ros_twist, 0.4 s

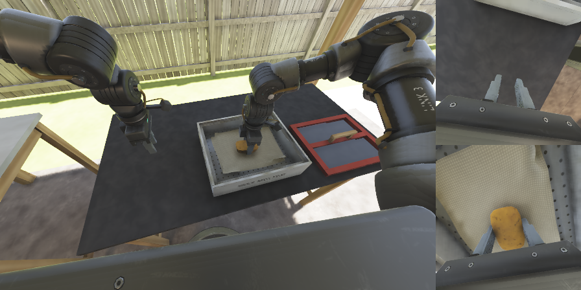R 470 -186 57, 0 0 -100, -100 7 0, 54. L 439 165 167, 0 0 -100, -99 -10 0, 30. Base. Head -8 53. Camera 123 -10 553, 59 -8 -80, -14 -99 0

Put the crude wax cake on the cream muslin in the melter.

right_twist: {linear: {x: -0.001, y: 0.000, z: -0.002}, angular: {x: 0.00, y: 0.00, z: -0.01}}
right_gripper: {position: 0.076}
left_twist: {linear: {x: 0.000, y: 0.000, z: 0.000}, angular: {x: 0.00, y: 0.00, z: 0.00}}
left_gripper: {position: 0.030}
cmd_vel: {linear: {x: 0.000, y: 0.000}, angular: {z: 0.000}}
head: {pan: 0.00, tilt: 0.00}
